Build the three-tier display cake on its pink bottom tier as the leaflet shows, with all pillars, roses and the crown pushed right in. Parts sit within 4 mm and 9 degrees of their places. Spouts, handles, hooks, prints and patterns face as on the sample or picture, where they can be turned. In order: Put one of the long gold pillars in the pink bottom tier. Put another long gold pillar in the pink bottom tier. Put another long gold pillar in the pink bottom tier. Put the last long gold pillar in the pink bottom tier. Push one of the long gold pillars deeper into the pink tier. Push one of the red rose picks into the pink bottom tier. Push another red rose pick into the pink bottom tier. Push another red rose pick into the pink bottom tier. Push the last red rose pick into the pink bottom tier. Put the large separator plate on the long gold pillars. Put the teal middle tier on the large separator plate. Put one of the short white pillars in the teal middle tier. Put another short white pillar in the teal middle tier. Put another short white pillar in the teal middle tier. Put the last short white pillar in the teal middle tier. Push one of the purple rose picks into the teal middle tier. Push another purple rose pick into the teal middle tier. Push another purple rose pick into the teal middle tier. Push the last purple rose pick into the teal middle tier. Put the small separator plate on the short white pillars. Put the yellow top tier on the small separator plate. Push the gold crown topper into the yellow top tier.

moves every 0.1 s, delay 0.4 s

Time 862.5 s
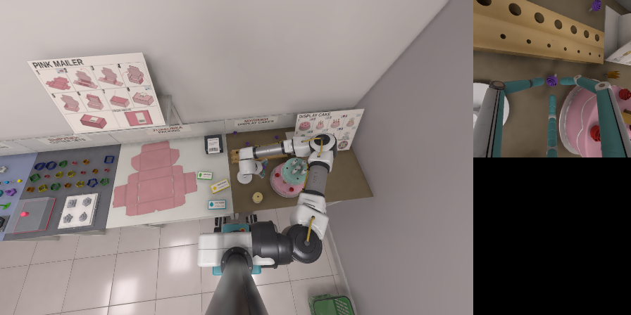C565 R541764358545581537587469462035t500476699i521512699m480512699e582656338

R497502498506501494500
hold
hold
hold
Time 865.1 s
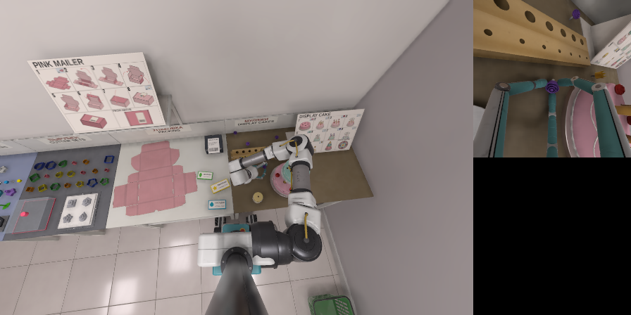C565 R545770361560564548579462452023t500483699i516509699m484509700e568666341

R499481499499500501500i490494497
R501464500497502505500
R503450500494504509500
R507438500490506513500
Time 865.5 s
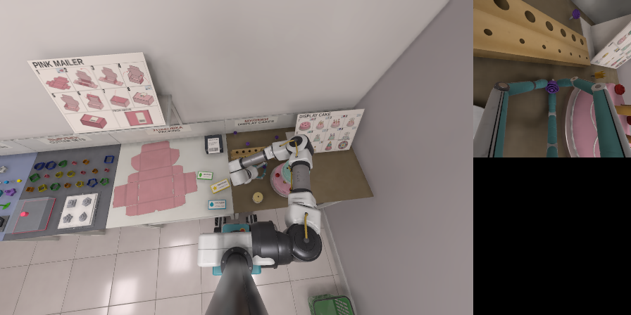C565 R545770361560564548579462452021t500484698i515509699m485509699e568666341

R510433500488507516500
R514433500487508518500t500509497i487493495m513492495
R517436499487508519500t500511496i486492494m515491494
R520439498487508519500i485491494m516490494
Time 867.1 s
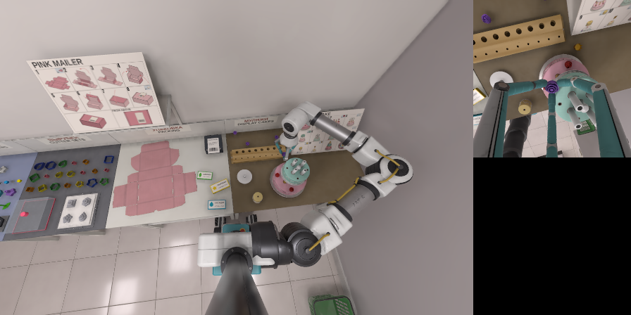C565 R567708356506600495579492439021t500483698i514508699m485508699e629636298

R513519497496502505500
R504514498
R500508499
hold
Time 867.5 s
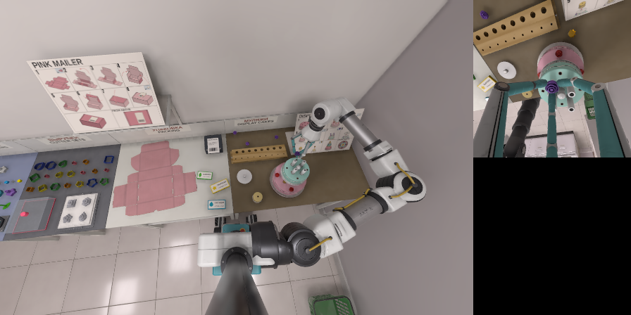C565 R581703353488598483575498434021t500483699i515508699m485508699e634641288

hold
hold
hold
R498500499t500512496i485491494m516490493
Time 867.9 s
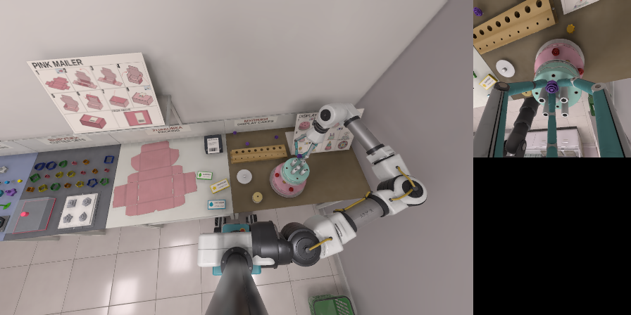C565 R583708353484597481574499433021t500483699i515508699m485508699e635642287

R498502499499500499500t500513495i483490493m518489492
R497504499498500498500t500513496
R497506499497500497500
R497506499497500497500m518489493
R498506499
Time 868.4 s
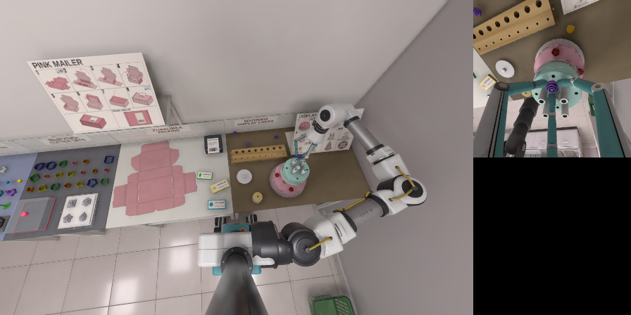C565 R583709353484597481575499433020t500484698i514508699m486508699e634642287

R498506499
R498506499
R499506499
R499506499
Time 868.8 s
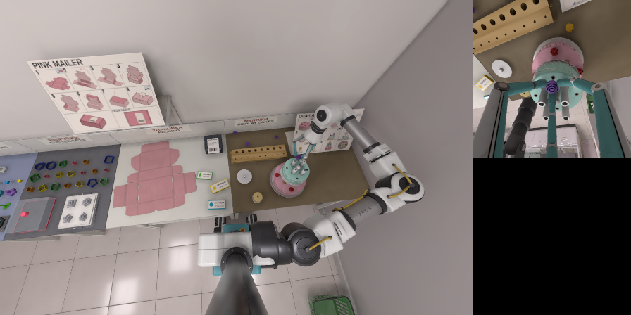C565 R583711353487597478574494433020t500484698i514508699m486508699e633642290

R499506499
R499506498
R498507497t500515495i480488492m521487491
R498508497t500518494i477487490m523486490
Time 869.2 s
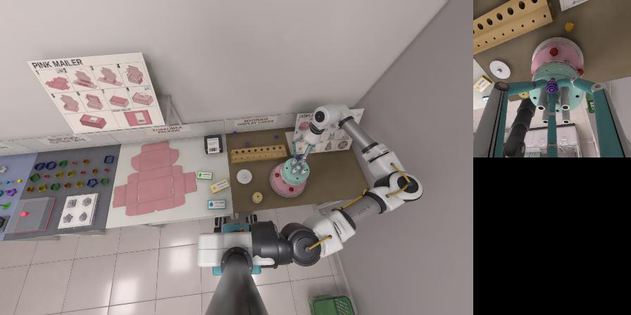C565 R583714353488597477574494434020t500484698i514508698m486508699e633642290

R499509497t500520493i475485489m526484488
R499509497
R499509497
R499509497
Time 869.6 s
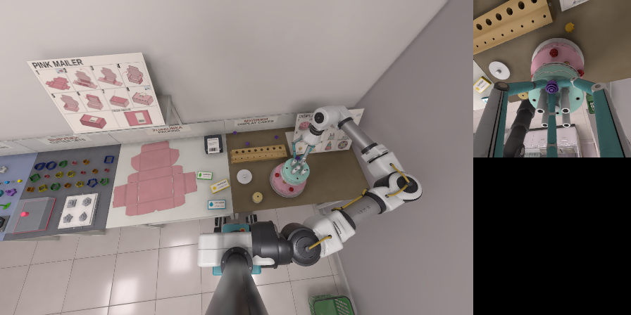C565 R583715353487597478574494433020t500484698i514508698m486508698e633643290

R499510498
R499510498
R499510498
R499499498
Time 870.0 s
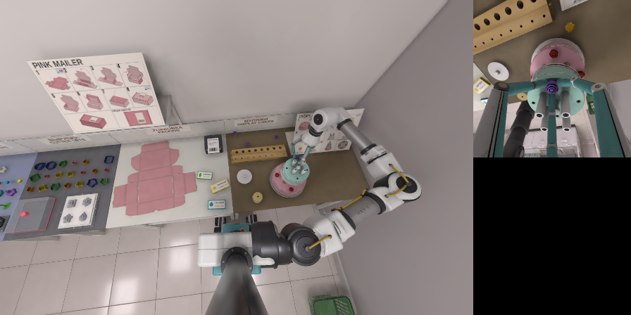C565 R583718353487597478574494433019t500484698i514508698m485508698e634644290

hold
hold
hold
hold
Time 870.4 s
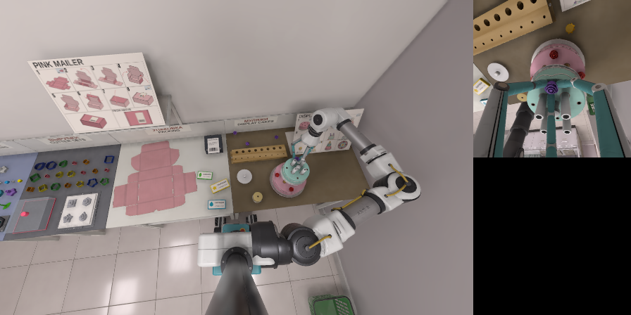C565 R583718353488597478574495433019t500484698i512508697m484507699e634644291

hold
R499498497t500512496i485491495m517491494
Rt500502499i497498499m503499499
Rt500499500i501500500m499500500
R499498498t500499500i501501500m499501500
Rt500499500i502501500m499501500
Rt500498500i502501500m498501500
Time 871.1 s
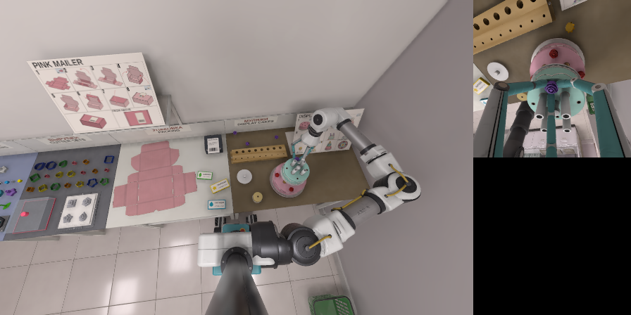C565 R583718352488597478574494433021t500483698i513508698m484507699e634644290

Rt500495500i506503501m496503500
Rt500494501i508504502m496504500
hold
Ri508503502m499502500
Ri508503502
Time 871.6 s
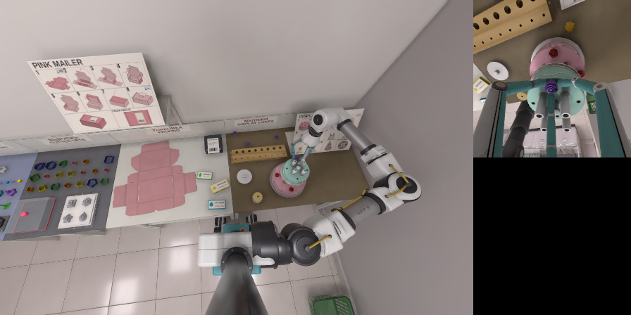C565 R583718352487597477574494433028t500479698i516510697m480509699e634644290

Ri509503502
hold
Ri509503503
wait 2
Ri508503503
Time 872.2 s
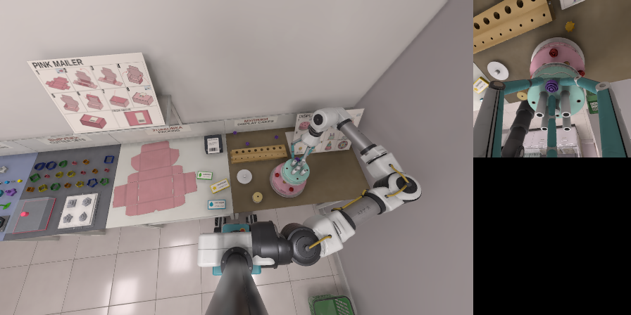C565 R583717352488597478574494433037t500475699i521513698m478512699e634644290

hold
R500497499t500501500i503501501
R500490499
R499480500
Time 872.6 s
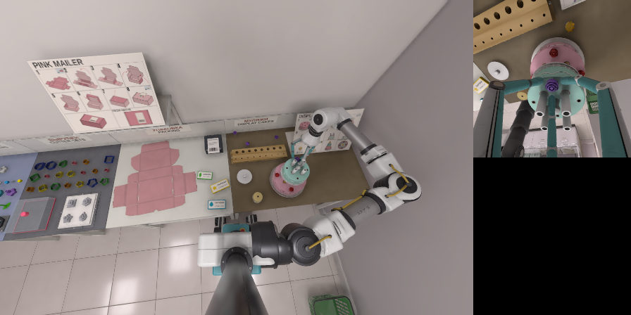C565 R583717352488597478574494433038t500475699i522512699m478512699e634644290

R498470501i499500500
R496470507501500499500i498499500
R493479518502499498500i497499499
R490494533503499497500
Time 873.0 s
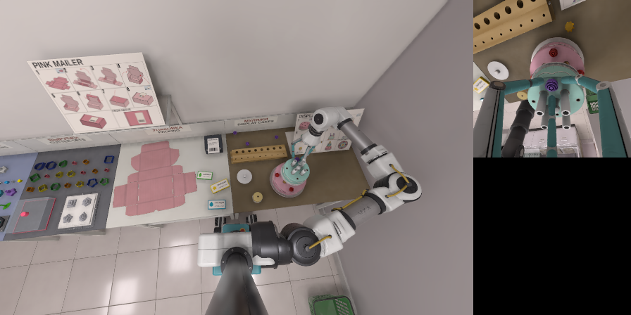C565 R583715352488597477574494433039t500475699i525513700m478512699e634643290

R487508546504498496500i499500500
R485519554505497494500e474497541
R484527556507497493500e471498542
R484531556508496492500
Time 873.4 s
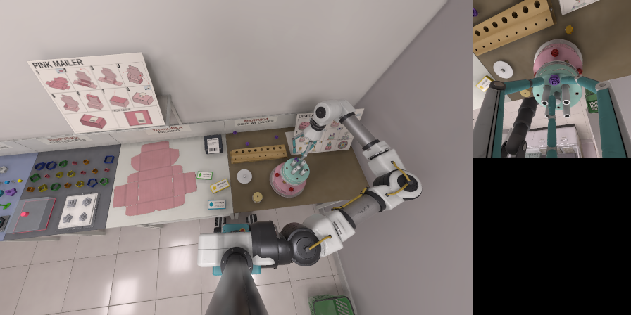C565 R581708358489597479575494434037t500475699i522512699m478512699e631641295

R484534555509496492500
R485537553509496492500
R485540552509496492500
R486542550509496492500
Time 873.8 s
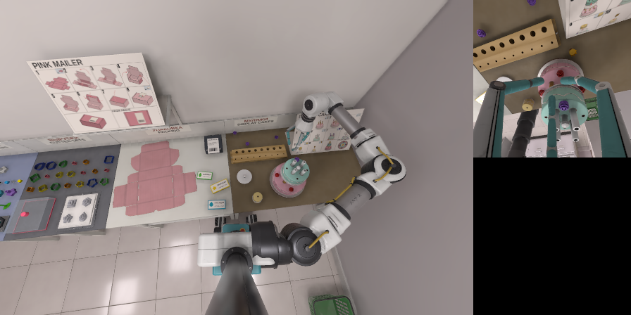C565 R577715376496599485576493436037t500475699i522513700m478512699e622640308

R486544549510496492500
R486546547509496492500
R487549544509497492500
R488550539508497493500
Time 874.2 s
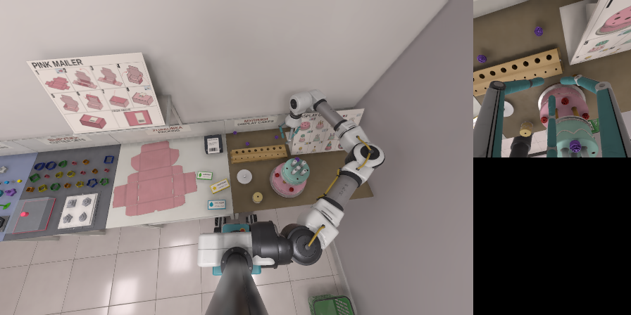C565 R574729394506600493579491439037t500475699i522513700m478512699e611643320

R490551532507497494500
R492546523506497495500
R495537513
R497525506504499498500
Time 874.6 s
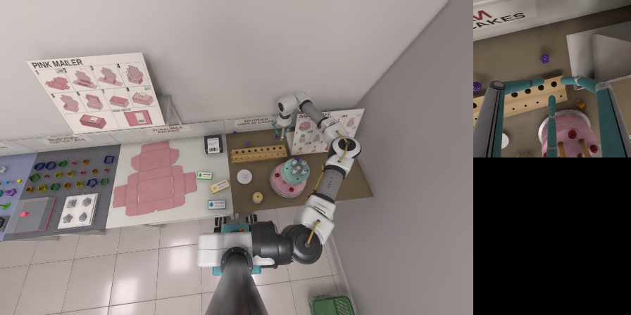C565 R570745410514599502580490441037t500475699i522513700m478512699e598650330

hold
R499504500
hold
hold
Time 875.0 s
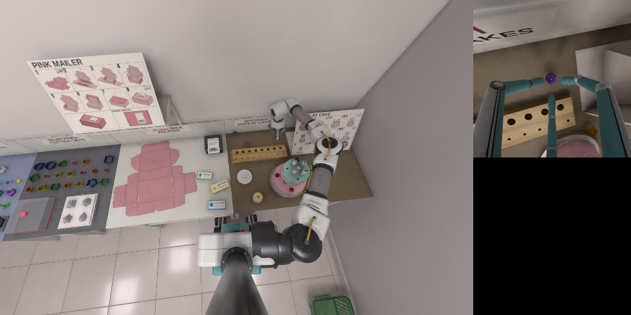C565 R569758416518598507581489442037t500475699i522513700m478512699e591657333

hold
R501505499
R502511500
R503517501
R503517501
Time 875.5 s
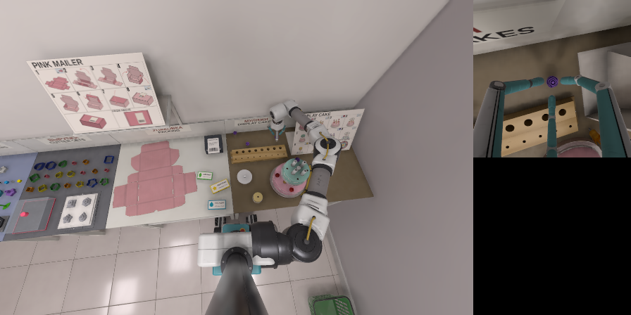C565 R569760417519598509581490442037t500475699i522513700m478512699e591658333

R502512500
hold
hold
Rt500502500i497498500m502499500
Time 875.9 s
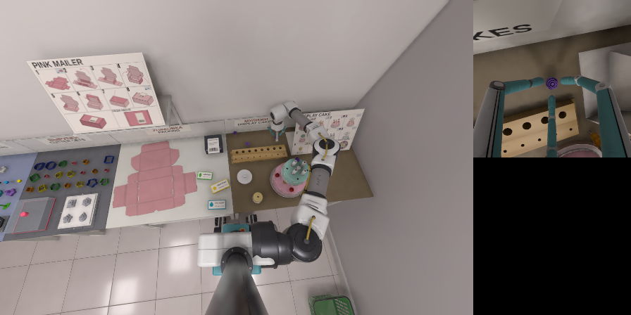C565 R570764417519598509581490442037t500475699i522513700m478512699e590661334

Rt500504500i495497500m504498500
Rt500504500
R499498499t500504500i495497500m504498500
Rt500504500i496498500m504498500
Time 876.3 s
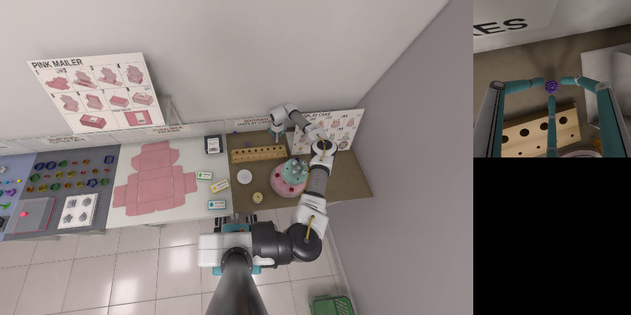C565 R570766417519598509581490442037t500476699i522513700m478512699e590662334

Rt500504500m504498500
Rt500503499i495497498m504498499
Rt500508497i487492495m512493496
Rt500514494i480488491m519489492
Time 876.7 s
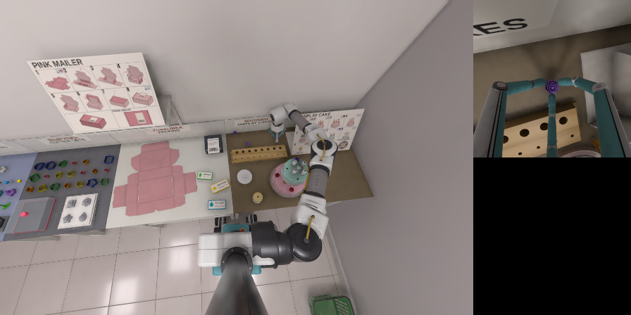C565 R570766417519598509581490442026t500480699i516509700m483510699e590662334

Rt500515495i480488492m520489492
R499497499m520489492
R499491499
R499481498
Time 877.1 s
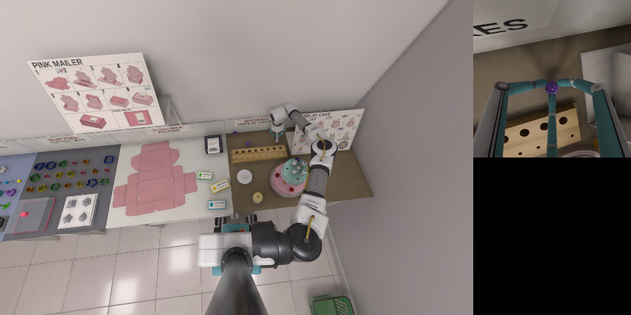C565 R570766417519598509581490442021t500483699i514508699m484509699e590662334

R500467494500498500500e510480498
R500456488500496500500
R502447477500493500500
R502443466499491500500
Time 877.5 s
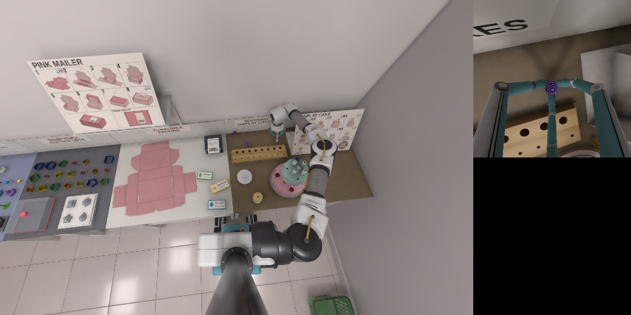C565 R570765417519598509581490442020t500484698i513508699m485509699e590661334

R504443457499489500500
R504444453499487500500
R505446450499486500500
R505448448499485499500
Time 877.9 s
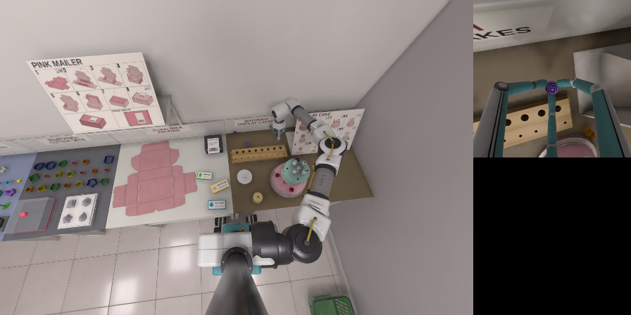C565 R571749412518598510585490448020t500484698i513508699m485509699e599650329

R505450446499484499500
R505451445499483500500
R505452444499483500500
R505453443499483500500e533488453
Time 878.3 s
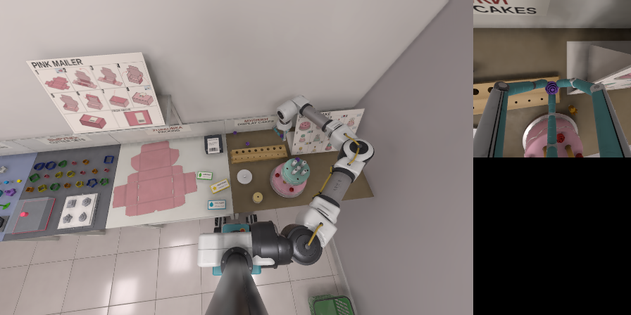C565 R572733399517598513591490459020t500484698i513508699m485509699e613640318

R505455442499483500500
R505457441499482500500
R505459440499482500500
R506461438499483499500
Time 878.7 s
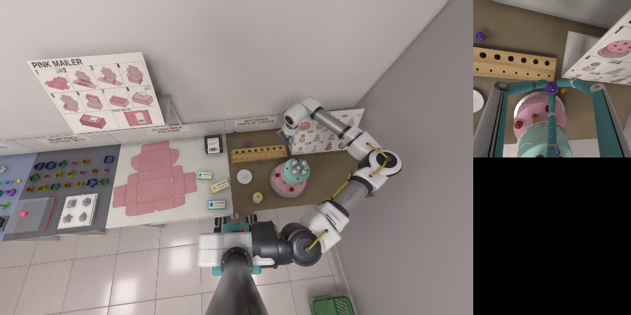C565 R574718382514598516597490477020t500484698i513508699m485508699e625636303

R506464437499483499500
R506469435499484499500
R506476435499485500500
R506485435499486500500t500513496i482488492m521489491
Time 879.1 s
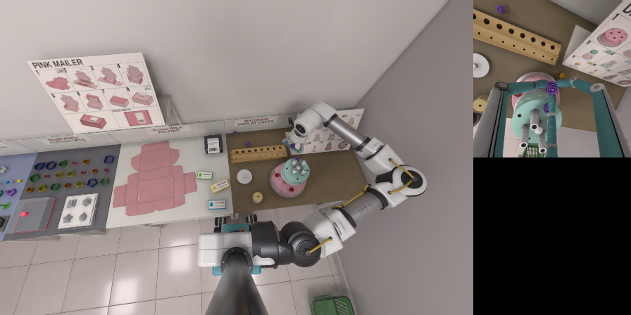C565 R576704363511598519599490497020t500484698i513508699m485508699e634635287

R505498442498488500500
R504511450498490499500
R503526463499491500500
R502536473499492500500
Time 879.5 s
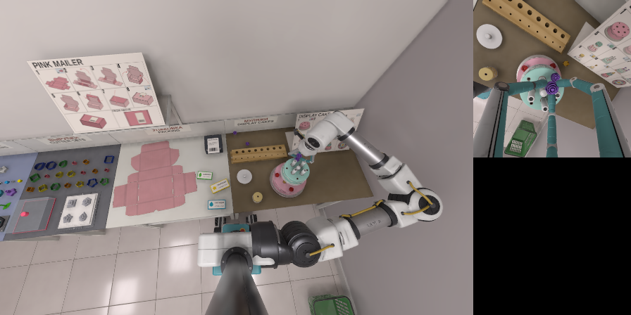C565 R578694340507598521598489517020t500484698i513508699m485508699e640641271

R501536484499494500500
R499530491499496500500
R498518497
R499509499500499500500i481490492m519489492
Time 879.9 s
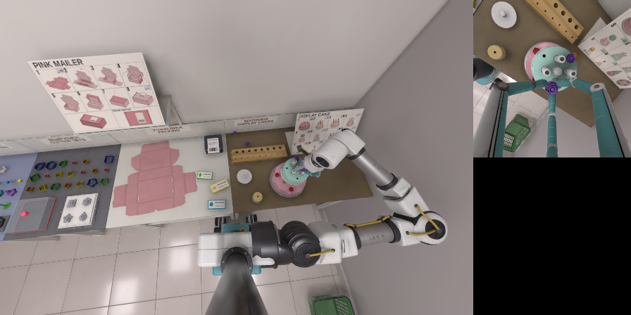C565 R580699327506598520596489527020t500483698i514507699m485509699e643648258

hold
hold
hold
R498499499t500516495i478487491m523487490
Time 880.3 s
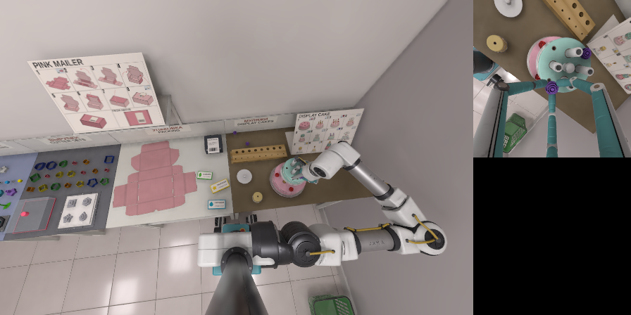C565 R580709325505598520594489532020t500483698i514507699m485509699e643651254

R498500501497500498500t500519494i475485489m526485488
R497503502494500497500t500519493i474485488m527485487
R497504504491500496500
R497506504492500497500
R498506501
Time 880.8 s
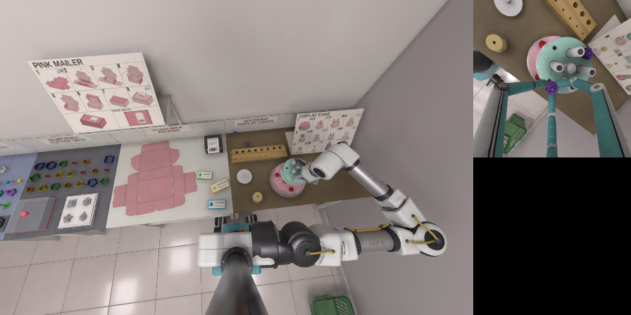C565 R580709325504598520594489532020t500484698i513508699m485508699e643650254

R498506499
R499506498
R499506499
R499507499
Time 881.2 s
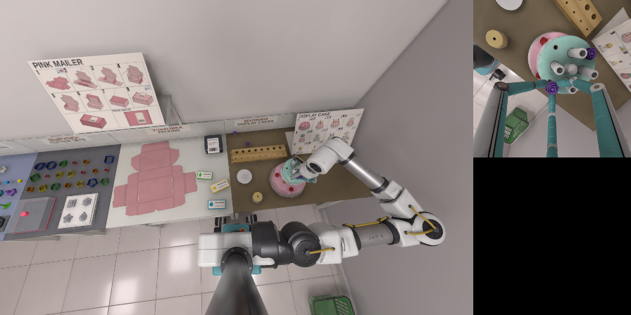C565 R580711325508599511594489533019t500484698i513508699m485508698e642647262

R499506499
R498506498
R499507498
R499508498
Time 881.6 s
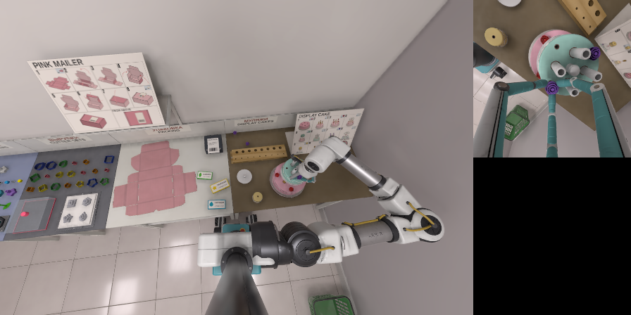C565 R580714325508599510594489533019t500484698i513508699m485508698e642648263

R500509499
R499509499
R499509499
R499509499
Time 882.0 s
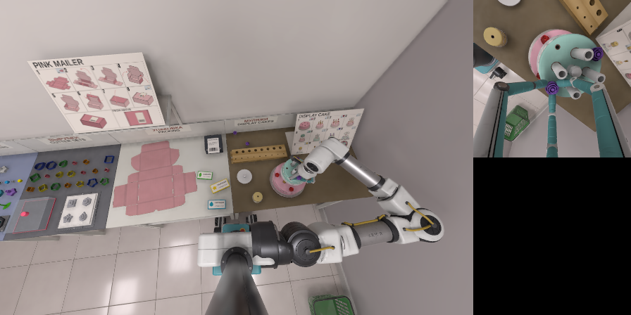C565 R580716325508599511594489533019t500484698i513508699m486509698e642648263

R499509499
R500509499
R499499500t500517495i473484488m526483488
R500499500t500518494m526484489
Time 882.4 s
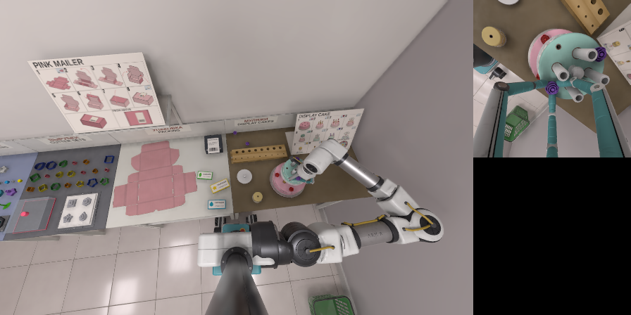C565 R580718325508599510594489533019t500484698i513508699m486509698e643648263

hold
hold
hold
R499500499
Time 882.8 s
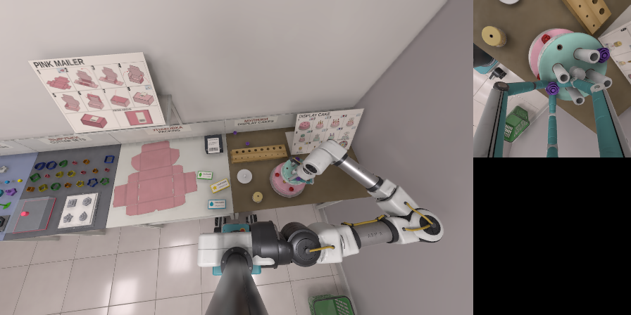C565 R580718326508599511594489533019t500485697i513508699m485509698e643649263

Rt500517494i476486489m524486490
R499499499t500508498i489493496m511494496
R499498499t500499500i500500501m500500501
R499498498i501500500m499500500
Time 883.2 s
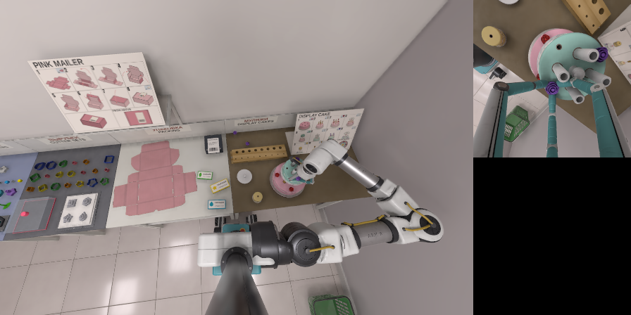C565 R580718325508599510594489533019t500485697i513508699m485509698e643648262

Rt500498500i501501500m499501500
Rt500498500i501501499m498501499
R499499498t500496500i502502499m497502499
Rt500492501i507504500m495502500
Rt500490502m496502501
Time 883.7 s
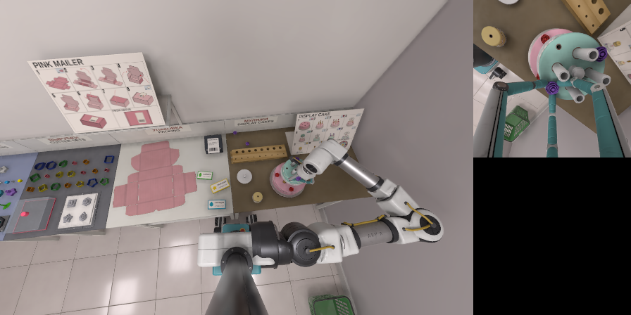C565 R580718325508599510594489533023t500483698i515509700m484510699e642648262

Rt500490502m497501501
Rt500491502i501500500
Rt500492502
R498498499t500499501i499499500
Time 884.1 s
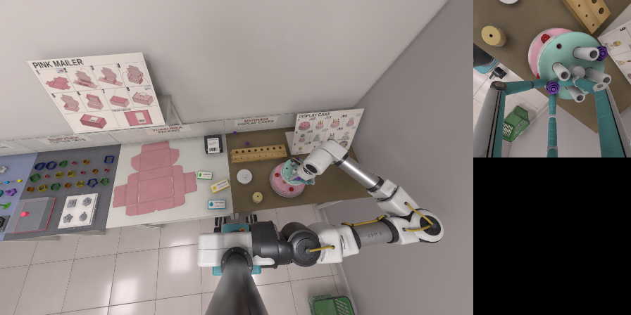C565 R580718325508599510594489533033t500478698i520512699m480512698e642648262

R498491499t500503500i494496499m506497499
R498481499t500512497i485491495m515491495
R498467500t500520494i476486491m525486491
R495458503t500498501i506503502m494503502
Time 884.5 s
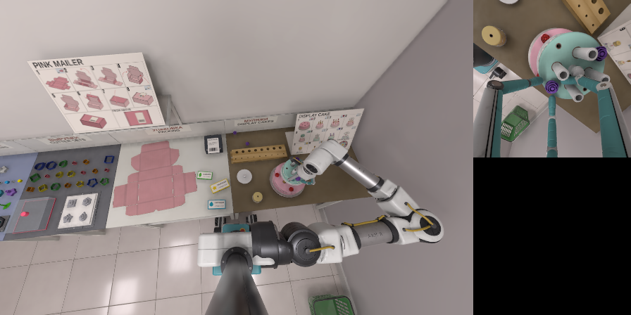C565 R580718325508599510594489533040t500473699i523513699m478513699e642649262

R489459511499500499500i514508505
R481467521
R472480534497500499500
R465493543497500499500e480478560
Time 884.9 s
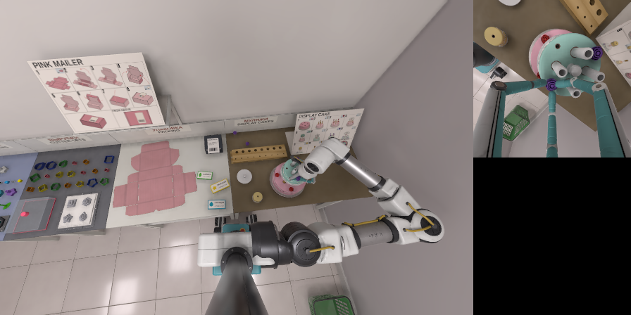C565 R580711325508599511594489533002t500488695i505502694m495502693e642647263

R459505549497500499500e473479566
R457514552497501499500e469483565
R457520552497501499500e465489563
R458525552497500499500
